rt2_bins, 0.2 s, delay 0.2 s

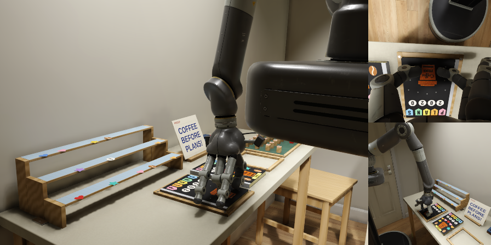R 431 -228 30, -16 1 -99, -17 98 4, 33, tips 0 -30 158, 30 121 160, 0 27 160, -30 124 157. Base. Camera -62 492 399, 67 -71 -21, -73 -69 2

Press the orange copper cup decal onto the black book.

0 124 142 125 138 114 126 201 128 128 128 128 128 128 128 128 128 128 128 128 128 128 128
